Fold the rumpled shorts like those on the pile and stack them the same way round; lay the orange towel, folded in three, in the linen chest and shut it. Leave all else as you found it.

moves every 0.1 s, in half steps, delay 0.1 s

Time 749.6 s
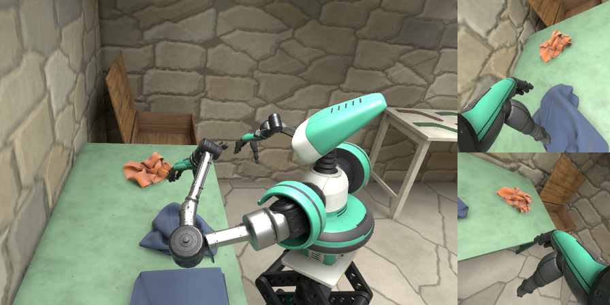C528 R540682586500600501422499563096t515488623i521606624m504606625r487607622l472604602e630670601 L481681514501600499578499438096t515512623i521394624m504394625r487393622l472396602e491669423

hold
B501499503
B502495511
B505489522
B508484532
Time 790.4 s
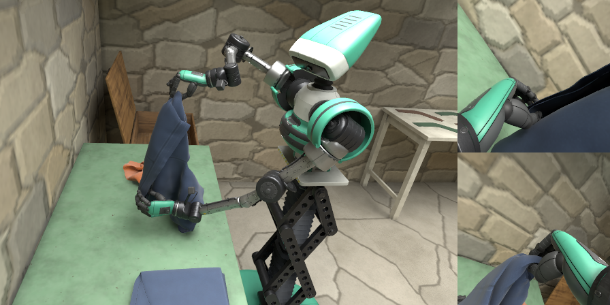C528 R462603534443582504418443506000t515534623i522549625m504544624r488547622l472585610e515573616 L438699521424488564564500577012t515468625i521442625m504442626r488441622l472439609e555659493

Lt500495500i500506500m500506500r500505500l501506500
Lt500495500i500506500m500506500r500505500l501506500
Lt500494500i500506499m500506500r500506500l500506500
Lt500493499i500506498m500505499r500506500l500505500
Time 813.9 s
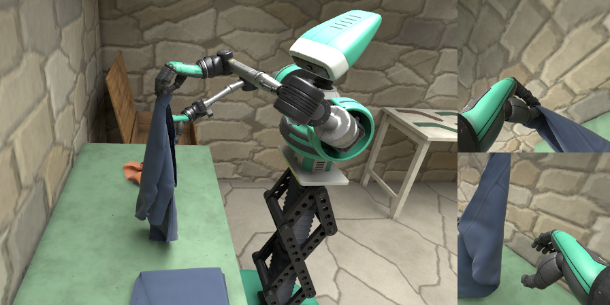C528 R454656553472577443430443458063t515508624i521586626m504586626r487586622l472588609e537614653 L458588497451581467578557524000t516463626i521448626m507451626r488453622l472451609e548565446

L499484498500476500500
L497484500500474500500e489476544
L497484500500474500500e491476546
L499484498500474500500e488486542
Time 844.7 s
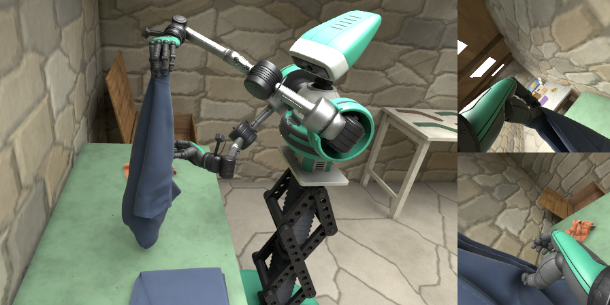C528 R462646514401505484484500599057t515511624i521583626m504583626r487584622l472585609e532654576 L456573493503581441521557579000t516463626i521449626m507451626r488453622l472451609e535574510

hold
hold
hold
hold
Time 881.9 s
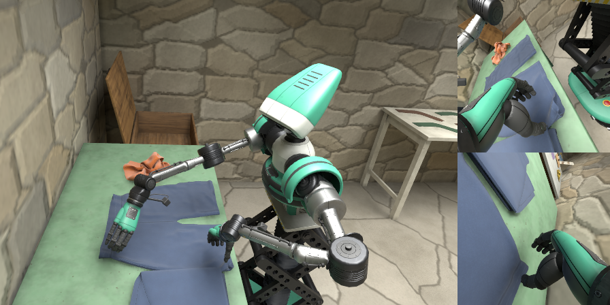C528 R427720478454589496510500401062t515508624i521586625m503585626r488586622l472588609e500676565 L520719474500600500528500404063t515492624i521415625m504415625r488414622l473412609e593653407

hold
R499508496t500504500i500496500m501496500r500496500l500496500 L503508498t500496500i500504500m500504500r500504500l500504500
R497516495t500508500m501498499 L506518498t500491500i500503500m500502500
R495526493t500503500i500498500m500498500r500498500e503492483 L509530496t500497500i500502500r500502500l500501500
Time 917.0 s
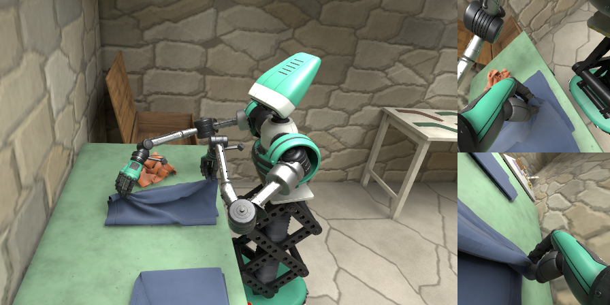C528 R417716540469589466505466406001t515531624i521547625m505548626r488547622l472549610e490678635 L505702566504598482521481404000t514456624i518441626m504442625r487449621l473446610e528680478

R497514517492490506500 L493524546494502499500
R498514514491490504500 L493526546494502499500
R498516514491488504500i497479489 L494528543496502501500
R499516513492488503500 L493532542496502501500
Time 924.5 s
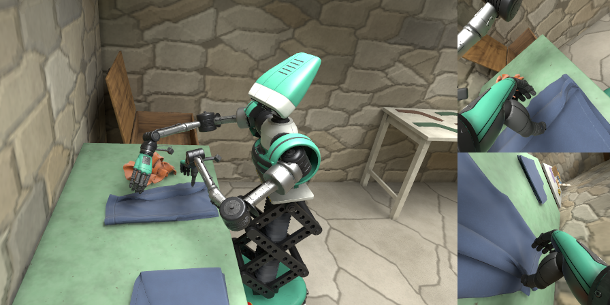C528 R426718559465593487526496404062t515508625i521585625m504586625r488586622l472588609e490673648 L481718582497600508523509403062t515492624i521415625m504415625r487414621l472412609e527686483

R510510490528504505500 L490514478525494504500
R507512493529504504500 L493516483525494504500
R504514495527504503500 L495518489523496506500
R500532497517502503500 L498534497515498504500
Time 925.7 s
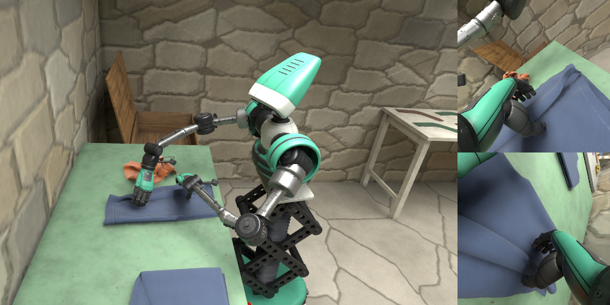C528 R428731558461591516522526406062t515508625i521585625m504586625r488586622l472588609e488671638 L478732578491594533526534410062t515491624i521415625m504415625r487414621l472412609e542696478

R498500511 L499500516e490498507
R497502517 L497500524
R495502521 L496500529
R494502523499500498500 L495500531501500502500
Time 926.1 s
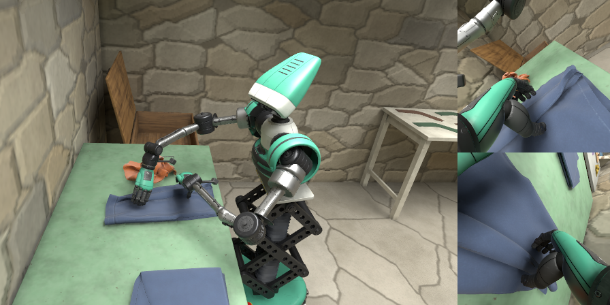C528 R427731560461591516522526406063t515508625i521585625m504586625r488586622l472588609e488672640 L477732581491594533526534410063t515493624i521415625m504415625r487414621l472412609e540696479

R496500525 L493498532
R495500528e501492519 L493498532
R493498529 L493498532
R493496532 L495496531
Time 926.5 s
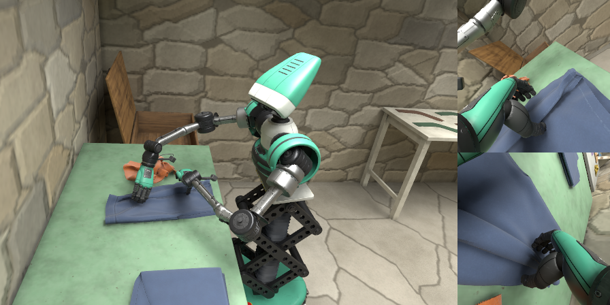C528 R426731565461591515522525406063t515508625i521586625m504586625r488586622l472588609e489671644 L476732588490594533526534410063t515493624i521415625m504415625r487414621l472412609e536697484

R493496532 L495496531
R492496530 L493496529
R493496529 L493496529
R492496530 L493498529
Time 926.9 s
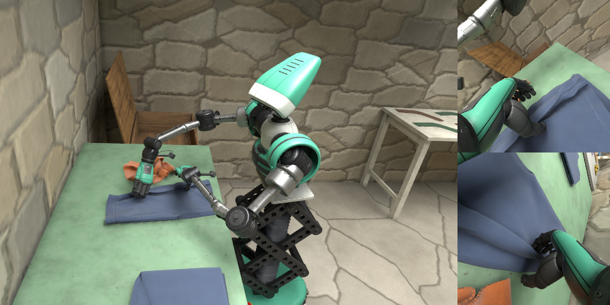C528 R425730572461591515522525406063t515508625i521586625m504586625r488586622l472588609e490671648 L474731594490594533526534410063t515492624i521415625m504415625r487414621l472412609e533698489

R492498530 L493498532
R493500532 L493500532
R495500531 L493500529
R493500529 L493500529
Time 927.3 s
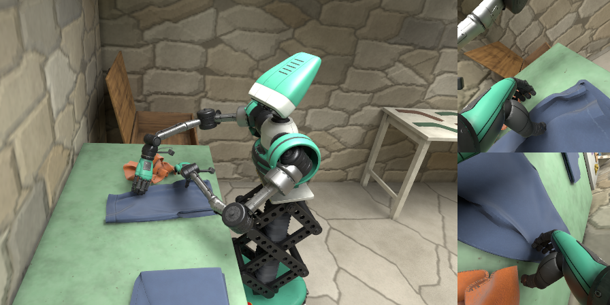C528 R423730579461591515522525406063t515508625i521586625m504586625r488586622l472588609e491671652 L473731601490594533526534410063t515492624i521415625m504415625r487414621l472412609e530698495

R492500527 L493500532
R494500526 L493502532
R494500526 L493500532
R494496523 L493496529
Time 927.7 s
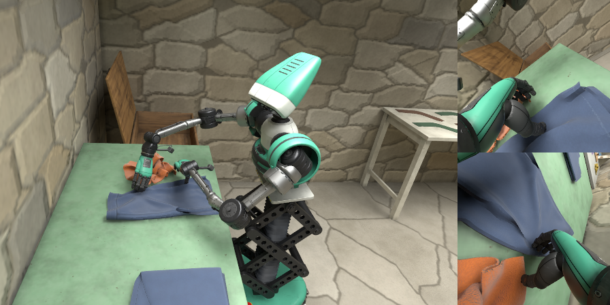C528 R422730585461591515522525406063t515508625i521586625m504586625r488586622l472588609e492671656 L471731609490594533526534410063t515492624i521415625m504415625r487414621l472412609e527698502

R497490519 L495490528
R498482514 L496482522
R497476510 L498478518
R499476506i501498500 L498480514
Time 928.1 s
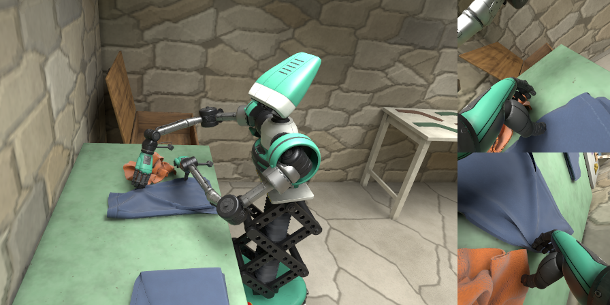C528 R421728589461591515522525406063t515508625i521586625m504586625r488586622l472588609e493669658 L470729614490594533526534410063t515492624i521415625m504415625r487414621l472412609e525697507

R500482503 L500484510
Ri500499500 L499490506
R500496500i500501500
hold
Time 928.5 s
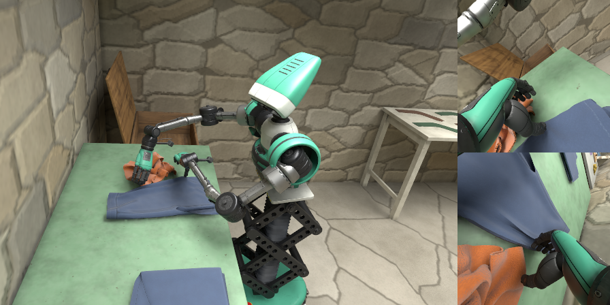C528 R420725590461591515522525406062t515508625i522584625m504586625r488586622l472588609e493669659 L469726616490594533526534410063t515492624i521415625m504415625r487414621l472412609e524697508

Ri500501500
hold
hold
R502492503499504498500t500496500i500504500m500504500r500504500l501502500 L504490485497506500500t500503500i500496500m500497500r500496500
R502480506498510497500t500490500i500510500m500510500r500510500l500506498e500486510 L505478469494510499500t500510500i500491500m500491500r500491500l500495499
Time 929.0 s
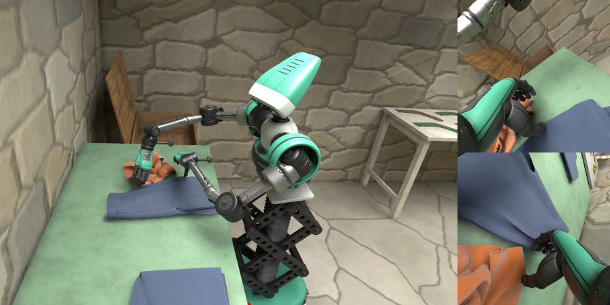C528 R421724590462591516522525406063t515508625i521586625m504586625r488586622l472588609e493669659 L470726616490594533525534410063t515492624i521415625m504415625r487414621l472412609e524697508

R501468509496514498500t500488500i500512500m500512500r500512500l500509497 L507464451492516499500t500514500i500488500m500487500r500488500l500492497
R503462508495518496500l499509496 L511456439489522498500t500510500i500491500m500490500r500491500
R506460508493520493500 L511454432488524496500r500495500l500495498
R509464509493522493500 L509460430485526496500e488460465
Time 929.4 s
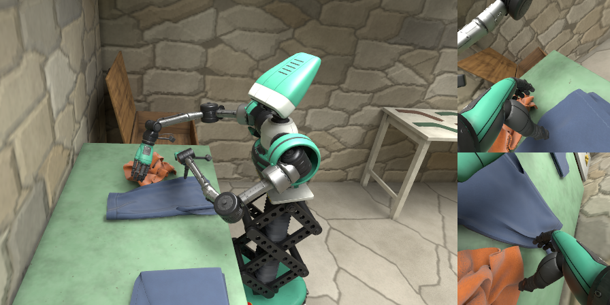C528 R421718591466593517511522403087t515496625i521598625m504598625r488598622l472598606e493666662 L471718604495596527513528405088t515505624i521403625m504402625r487402622l473407608e522692501

R509474506493526493500l501500500 L508472431486528498500l499495498e488466469
R511482505492530496500l501499501 L505480433490530500500e494476475
R514488502494530495500 L502488437492530499500
R517488503494530495500l499500500 L501488438491530501500
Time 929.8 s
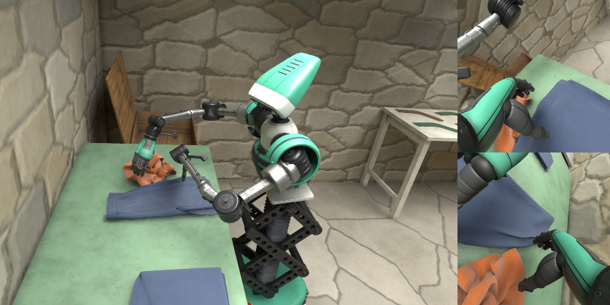C528 R424713593473595517492516402088t515495625i521598625m504598625r488599622l472599605e495664666 L473713589501598520493520402089t515505624i521402625m504402625r487401622l472401605e520686494

R518492502494532495500l500501500 L499492440491528501500
R521492502493532493500 L496492439493528500500
R524492503493532493500 L496494442493530500500
R524494503494532495500 L494494446494530502500
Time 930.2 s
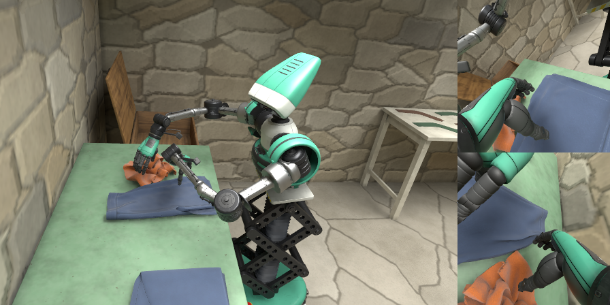C528 R429711593483597517467511406088t515495625i521598625m504598625r488599622l472599605e498663671 L473711574503599513469514406089t515505624i521402625m504402625r487401622l472401605e520682491

R524496503494532495500 L492494450494528502500
R524496503494532495500e513492518 L491496452491528501500
R525496504492532496500 L492496457491528501500
R526496502492532496500 L492498461494528502500
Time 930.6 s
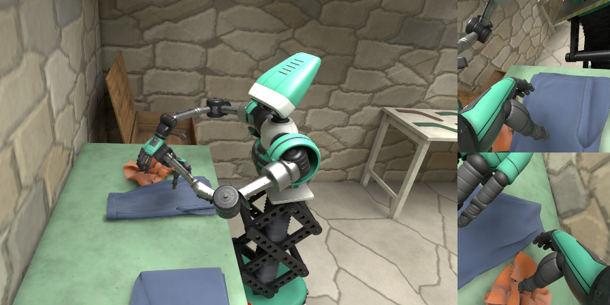C528 R434710594489598516448508415088t515495625i521598625m504598625r488599622l472599605e500663674 L471710565504600508452509413089t515505624i521402625m504402625r487401622l472401605e518679491

R527500500492532496500 L492502464495530503500
R526500499493532497500 L491502467497530502500
R527504496493532497500 L491502467497530502500
R528504495492532499500 L491504470497530502500
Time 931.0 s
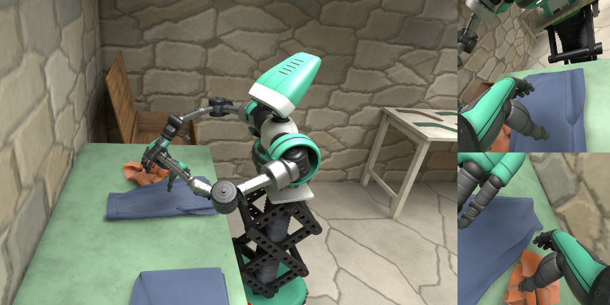C528 R439710594495599512429505430088t515495625i521598625m504598625r488599622l472599605e503663677 L469710557504600505434507426089t515505624i521402625m504402625r487401622l472401605e516675493

R530504494492532499500 L489506471497530502500
R530506491493532497500 L490506472497530502500e485474510
R532510487493532497500 L490508475497530502500e486466508
R534510486493532500500 L488510476497530502500e485466510
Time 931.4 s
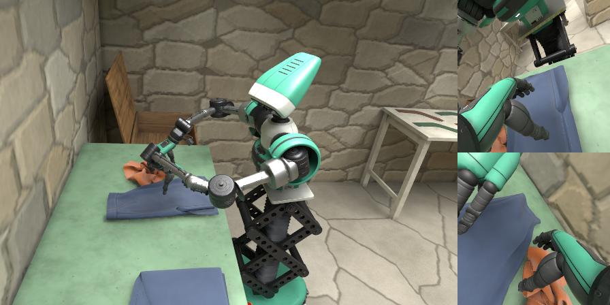C528 R446711592498600507414502449088t515495625i521598625m504598625r488599622l472599605e504664678 L467712550503600503418504443089t515505624i521402625m504402625r487401622l472401605e513672496

R534510486493532500500e495506493 L488510479498530504500e486470515
R534512486493532497500 L487510482498530504500e488474518
R528510488494526499500 L490510485497524502500e490478517
R520508491497518500500 L491508491497516502500e492484513
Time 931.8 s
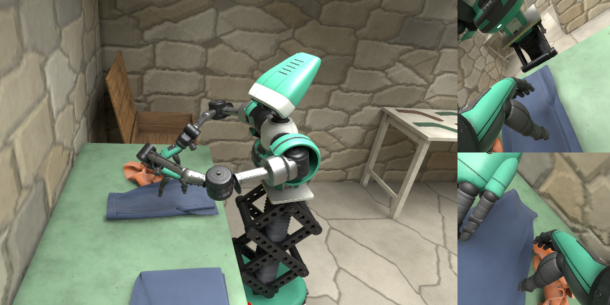C528 R453714588500600501405500470088t515495625i521598625m504598625r488599622l472599605e503666677 L464714546501600501407501462089t515505624i521402625m504402625r487401622l472401605e510665499

R511504495 L496504498498510501500
R503500498499502498500
L502500499
R500498500500500500500
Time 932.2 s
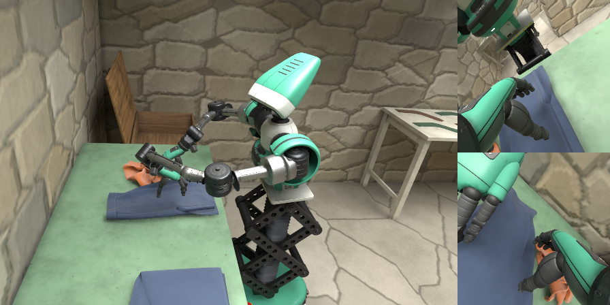C528 R455715587500600500403500476088t515495625i521598625m504598625r488599622l472599605e503668676 L463715545501600500405500468089t515505624i521402625m504402625r487401622l472401605e509663501

L500498500500498500500t500502500i500497500m500497500r500497500l500498499
R500500500 L501500502500492500500
L505500504500484500500
L508500504502476499500
L511500505503470500500
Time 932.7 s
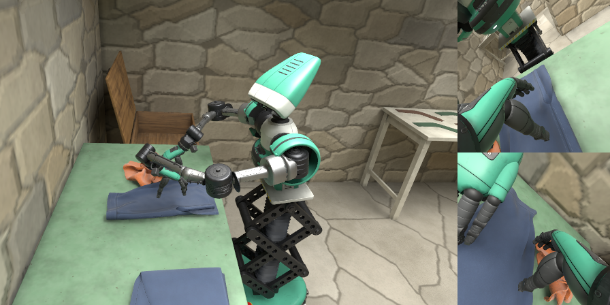C528 R455715587500600500403500476088t515495625i521598625m504598625r488599622l472599605e503668676 L464715546501600500408501460094t515508624i521399625m504399625r487398622l472399604e510664498

L512502506501466502500
L512504506500464500500
L512504506502464499500
L512506506502466499500e519506465
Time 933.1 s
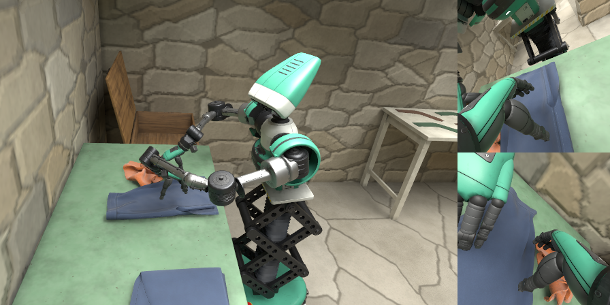C528 R455715587500600500403500476088t515495625i521598625m504598625r488599622l472599605e503668676 L466716547500600500419500441094t515508624i521399625m504399625r487398622l472399604e513666492

L512506506502466499500
L512504506503466500500
L513506508503466500500
L513506508502466499500
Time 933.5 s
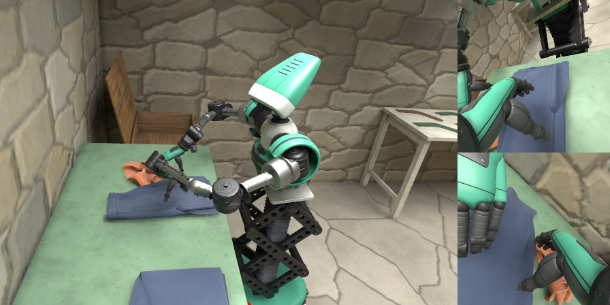C528 R455715587500600500403500476088t515495625i521598625m504598625r488599622l472599605e503668676 L469717549500600501440501420094t515508624i521399625m504399625r487398622l472399604e519669483

L512506506500466500500
L512508506500466500500
L515508507503466500500
L516508509503466500500
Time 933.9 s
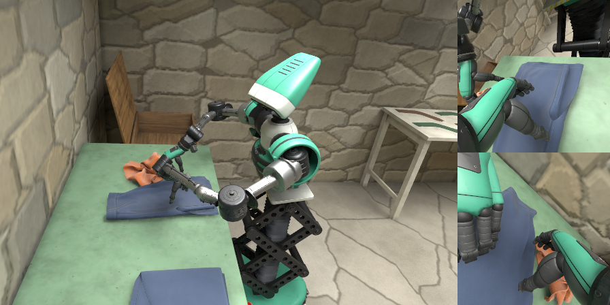C528 R455715587500600500403500476088t515495625i521598625m504598625r488599622l472599605e503668676 L471719550500600502463502407094t515508624i521399625m504399625r487398622l472399604e525671476

L519508509503466500500e528500470
L520508511503466500500e528496470
L520510511502466499500
L519512509502466499500
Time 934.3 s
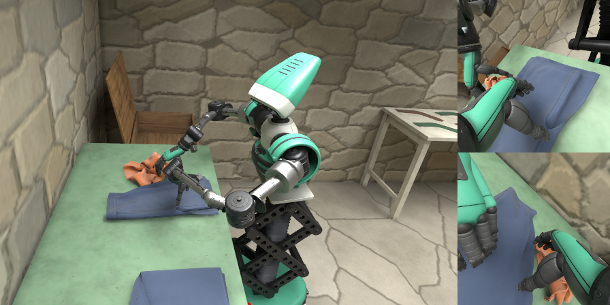C528 R455715587500600500403500476088t515495625i521598625m504598625r488599622l472599605e503667676 L475720552500600503485503401094t515508624i521399625m504399625r487398622l472399604e529671471

L519514509501466502500
L516514509501466502500
L515518507503466500500
L512520506502466499500
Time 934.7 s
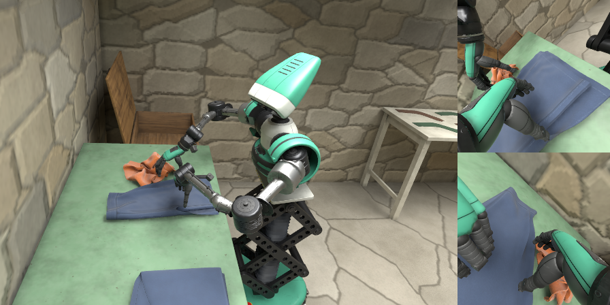C528 R455715587500600500403500476088t515495625i521598625m504598625r488599622l472599605e503668676 L479723554499600503511503401094t515508624i521399625m504399625r487398622l472399604e535672467

L508524504502468499500
L504528502503472500500
L504532502501484502500
L501530502
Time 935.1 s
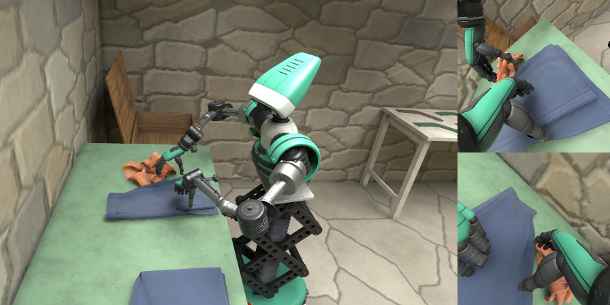C528 R455715587500600500403500476088t515495625i521598625m504598625r488599622l472599605e503667676 L480729555498600504534505406094t515508624i521399625m504399625r487398622l472399604e539673464

L500518500500500500500
hold
hold
hold
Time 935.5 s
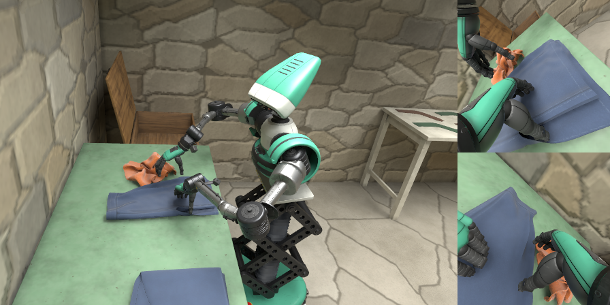C528 R455715587500600500403500476088t515495625i521598625m504598625r488599622l472599605e503667676 L481733555498600504536505407094t515508624i521399625m504399625r487398622l472399604e539675465

L500502500
L500504500
L500504500
L500504500
L501504502
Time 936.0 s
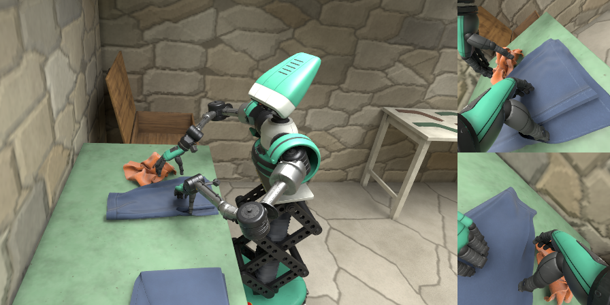C528 R455715587500600500403500476088t515495625i521598625m504598625r488599622l472599605e503667676 L480734555498600504536505407094t515508624i521399625m504399625r487398622l472399604e539675465

L501504502
L500504500
L500504500
L500504500
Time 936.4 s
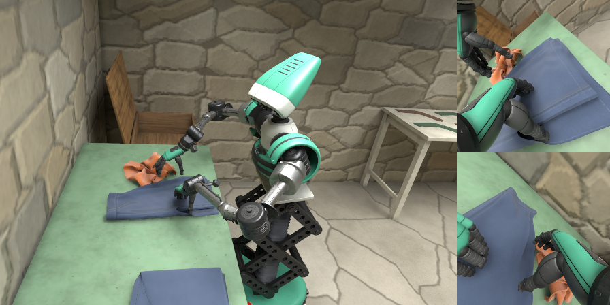C528 R455715587500600500403500476088t515495625i521598625m504598625r488599622l472599605e503667676 L480735555498600504536505407094t515508624i521399625m504399625r487398622l472399604e539676465

hold
L500504500
hold
L502504499
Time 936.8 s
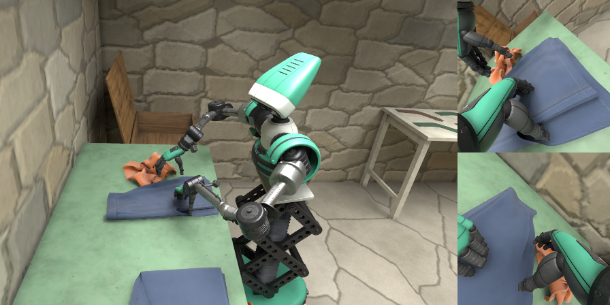C528 R455715587500600500403500476088t515495625i521598625m504598625r488599622l472599605e503667676 L480735555498600504536505407094t515508624i521399625m504399625r487398622l472399604e539676465

hold
hold
hold
Lt501499500
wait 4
Lt500493500i500507500m500506500r500505500l500504502
L502502496t500487500i500513500m500511500r500511500l501509504
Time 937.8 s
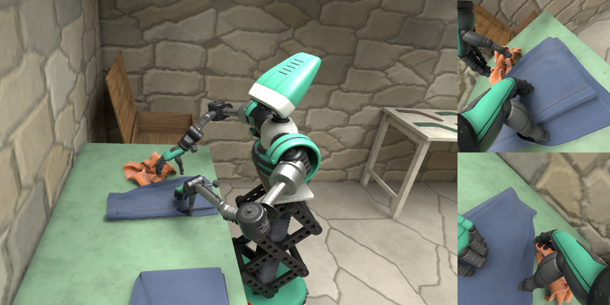C528 R455715587500600500403500476088t515495625i521598625m504598625r488599622l472599605e503668676 L480736555498600504536504407094t515508624i521399625m504399625r487398622l472399604e539676465

L504502495t500486500i500513500m500512500r500512500l501510504
L504504495t500488500i500506500m500512500r500511500l500510503
L503504493i500505500m500505500r500505500l500503501
L503502493m500505500r500504500l500502500
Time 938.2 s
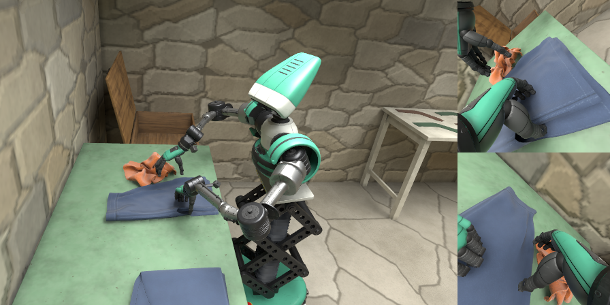C528 R455715587500600500403500476088t515495625i521598625m504598625r488599622l472599605e503667676 L481736554498600504536504407069t514496624i521412625m504412625r487412622l473412609e540676464

L503502493t501484500i499508500m500503500r500505500l500504500
L503504493t502472497i499513499m500506499l500505500
L503504493t502473497i499513499m500507499r500505500l500505500
L503502493t501485498m500507499r500506500l500506500
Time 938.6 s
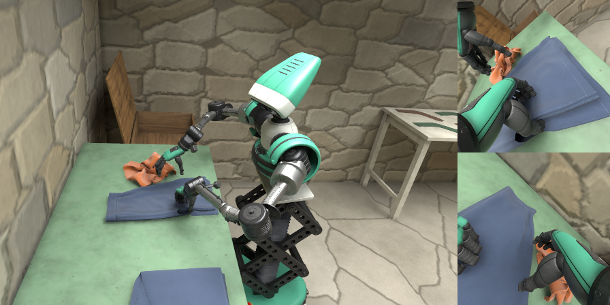C528 R455715587500600500403500476088t515495625i521598625m504598625r488599622l472599605e503668676 L481736553498600504536505407043t515477623i520422625m504416625r487417622l473416609e541676464

L503502493t500498500i500506500m500507500r500509500l500508500
L503502493t500503501r500509500l500508500
Lt500505502l500506500
L502502496t500505501i501502500r500504500l500504500
